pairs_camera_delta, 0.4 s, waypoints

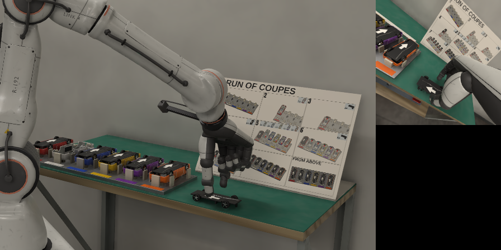R 72 148 1500, -5 97 22, 50 -17 85, 35, tips 21 28 177, 21 106 178, 9 62 105, -14 57 94, -30 55 85. Base. Camera 497, 5 -98 -21

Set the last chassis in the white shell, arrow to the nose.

position x=-2 y=+26 z=+7 rotation rx=-0.3 ry=+0.8 rz=+0.1 grip=+1 thumb thumb_x=+0 thumb_y=+0 thumb_z=+0 index index_x=+0 index_y=+0 index_z=+0 middle middle_x=+0 middle_y=-1 middle_z=+0 ring ring_x=+0 ring_y=+0 ring_z=+0 little little_x=+0 little_y=+0 little_z=+0 | base forward=+0 left=+0 turn_left=+0.0
